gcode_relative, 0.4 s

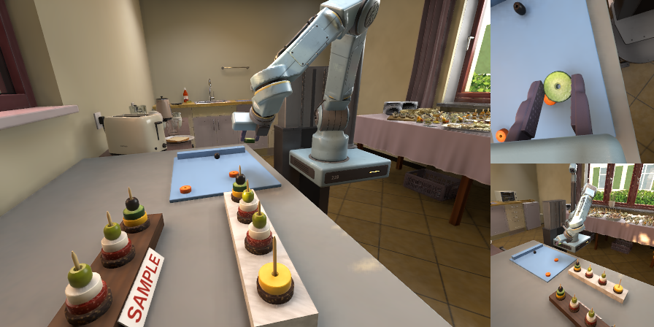R 244 -385 121, -66 -3 -75, 5 100 -7, 33. Camera 903 -577 269, -92 22 -32, 24 97 -4

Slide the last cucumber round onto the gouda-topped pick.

G91 G1 X57.1 Y-10.2 Z2.8 A2.0 B1.6 C15.1 S28.6
